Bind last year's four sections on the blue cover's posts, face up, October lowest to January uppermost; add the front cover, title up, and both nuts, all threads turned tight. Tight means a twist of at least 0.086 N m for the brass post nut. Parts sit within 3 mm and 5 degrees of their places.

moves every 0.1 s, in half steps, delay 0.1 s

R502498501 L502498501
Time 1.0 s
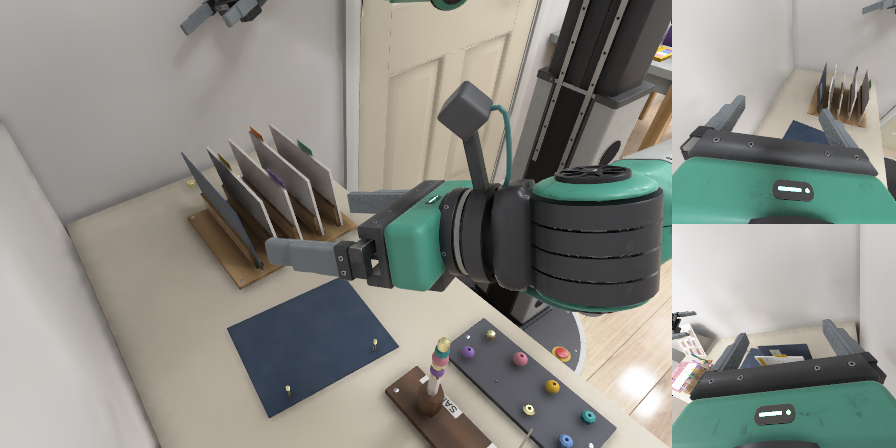C542 R443565450452524416421529554110e560565514 L495568325419535547556525579110e614562354

B499505502
B498516507
B496532514
B494545520
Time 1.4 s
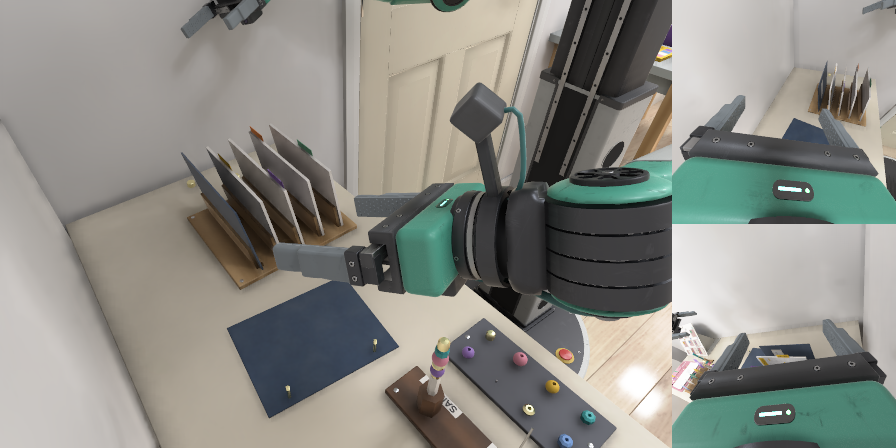C542 R444566446453524415420529553110e561565512 L498568322419536546556525579110e616562352

B493555523
B492558525
B493556524
B493548521
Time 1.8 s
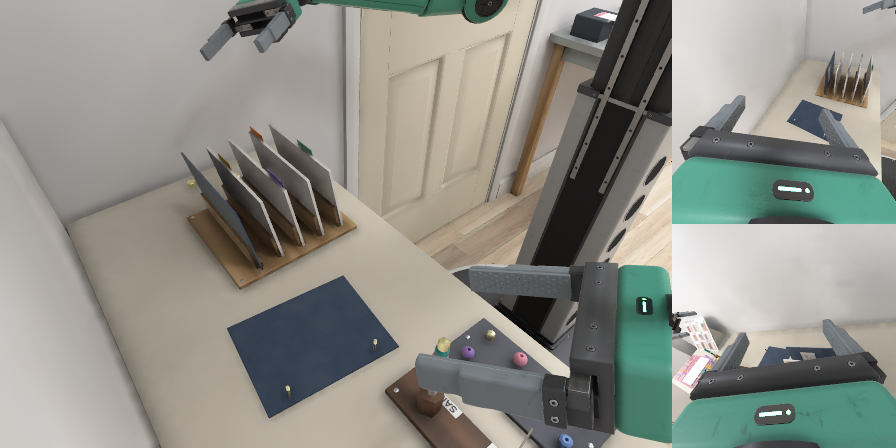C542 R464565412459524412416528547110e574565488 L527568293415535540549525583110e642562333

B495535515
B497520509
hold
hold
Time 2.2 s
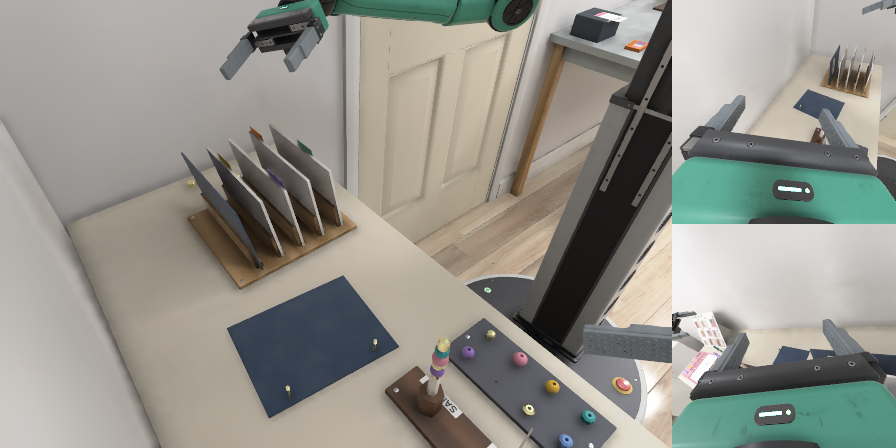C542 R472565401462524411415528544110e579565480 L538568284414535537547525585110e652562327

hold
hold
hold
hold
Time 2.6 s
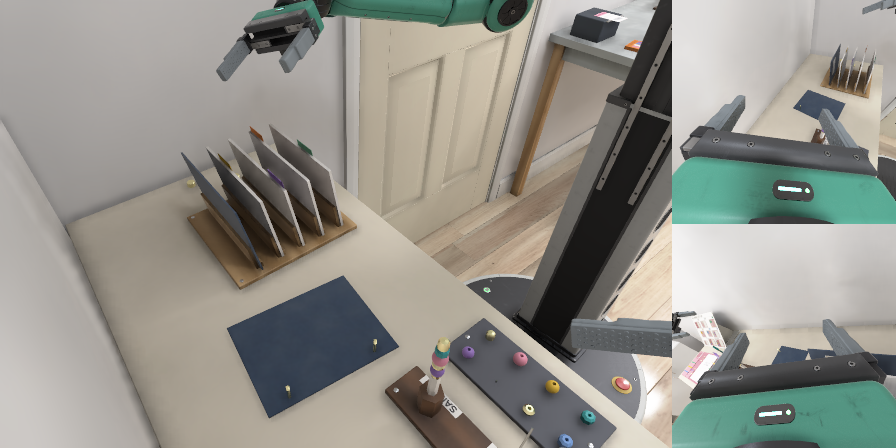C542 R470566402462524411415529544110e579565480 L536568285414535537547525585110e652562327

hold
hold
hold
hold
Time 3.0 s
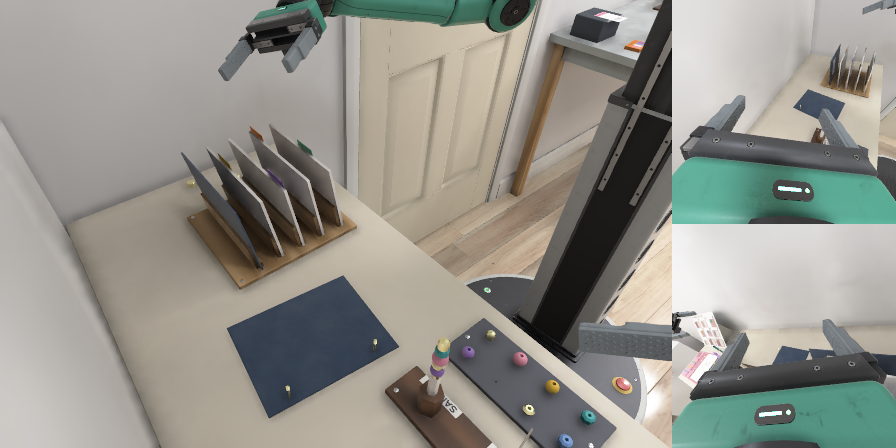C542 R471566402462524411415529544110e579565480 L537568284414535537547525585110e652562327

hold
R504496501e496510499 Le498508496
Re494516501 Le499514494
Re493522503 L502496501e497520493
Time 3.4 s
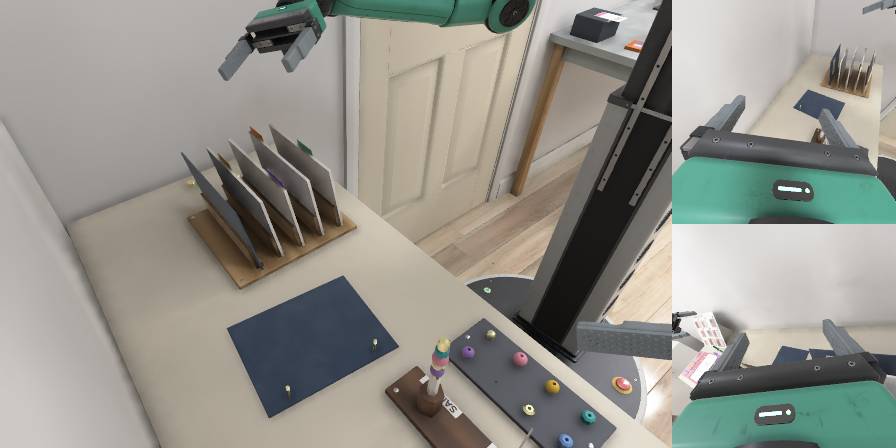C542 R471565402462524411415529544110e579566480 L537568285414535537547525585110e652563327

Re490524503 Le497522493
Re489528502 Le496526492
R502496501e489530502 Le497528490
Re486534502 Le495530489
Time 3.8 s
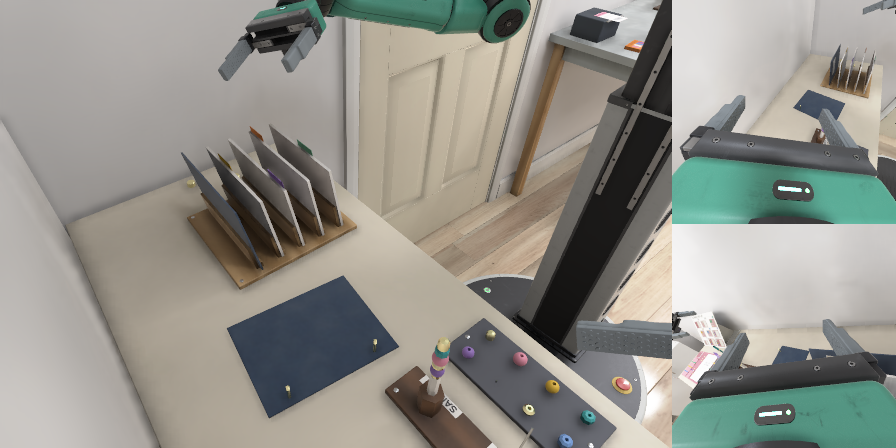C542 R471565402462524411415529544110e578572481 L537568285414535537547525585110e652569325

Re485538504 Le495534489
Re483542503 Le495536487
Re482542502 Le493538485
R501496498e480542500 L502496501e493536485
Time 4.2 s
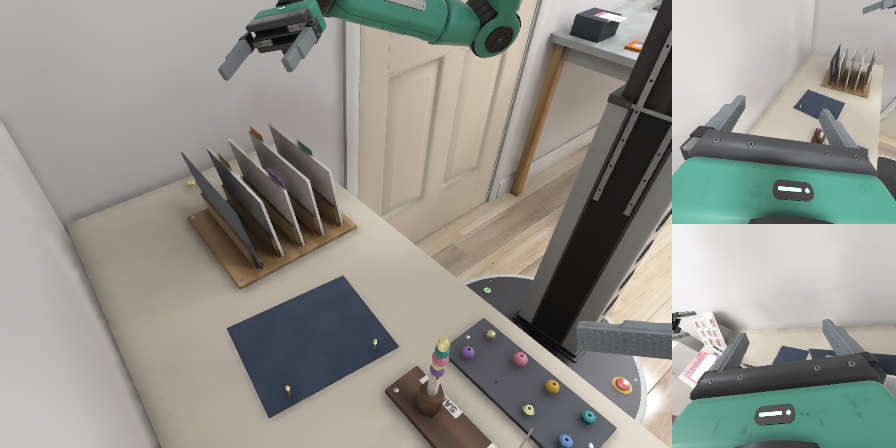C542 R471565402462524411415529544110e576578482 L537568285414535537547525585110e651574324

Re480542500 Le492536484
Re479542502 Le492536484
Re479542502 Le490536486
Re477542501 Le489536485
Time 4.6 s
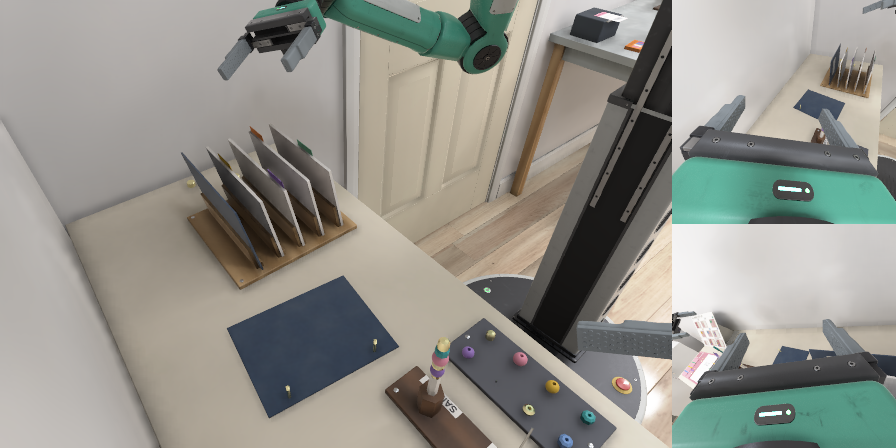C542 R471565402462524411415529544110e572587482 L537568285414535537547525585110e650582321

Re476542500 Le490534483
Re476540500 Le490534483
Re474540499 Le487532483
Re473540500 Le487532483
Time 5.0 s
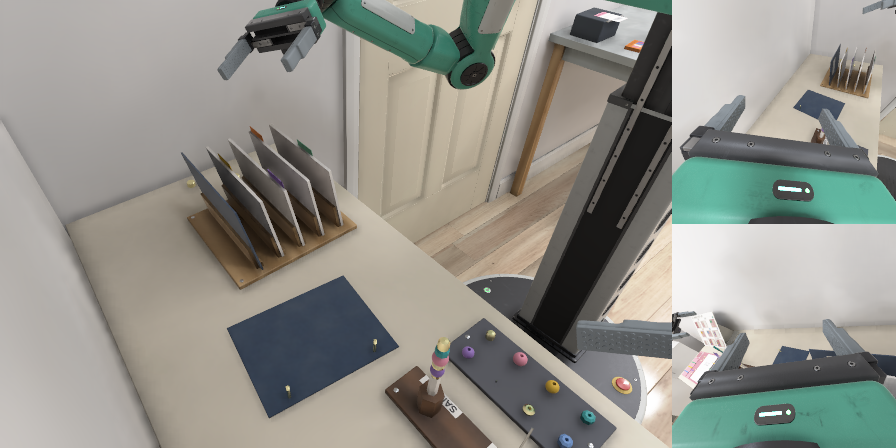C542 R471565402462524411415529544110e568595483 L537568285414535537547525585110e649590318

Re471540499 Le488532482
Re474534499 Le489528485
Re478528499 L502498501e489522487
R503500500e483520500 Le491518491
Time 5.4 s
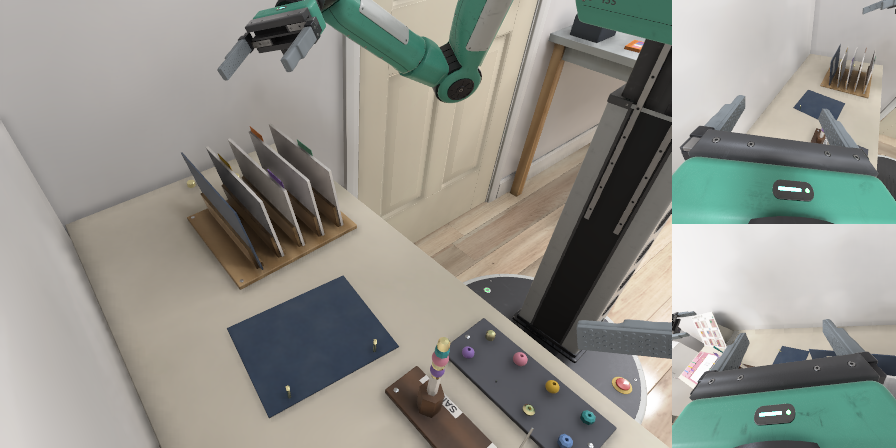C542 R471565402462524411415529544110e563603483 L537567285414535537547525585110e646596314

Re487516498 L502500501e493514493
Le495510494
hold
hold
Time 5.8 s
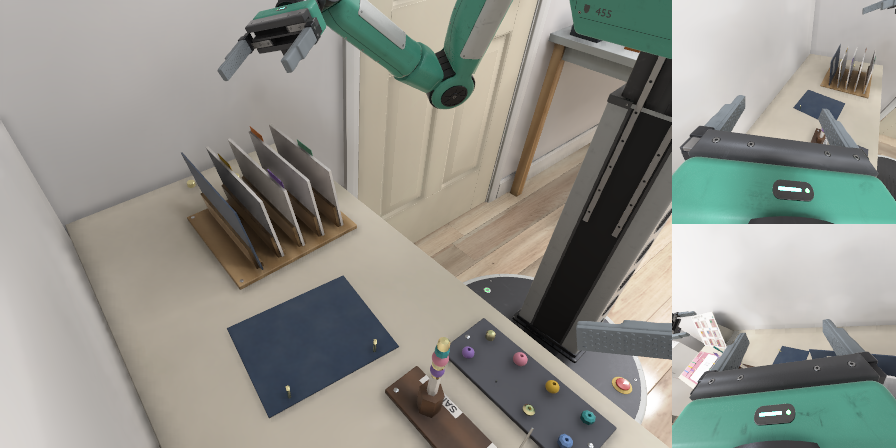C542 R471565402462524411415529544110e560607483 L537568285414535537547525585110e645600313

hold
B499503500
B494513500
B489524500
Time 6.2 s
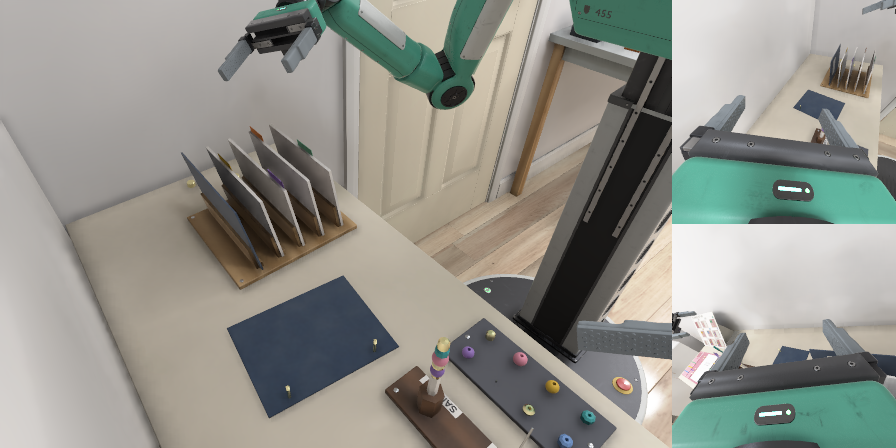C542 R471566402462524411415529544110e560607482 L537568284414535537547525585110e645600313

B488527500
B491518501
hold
hold
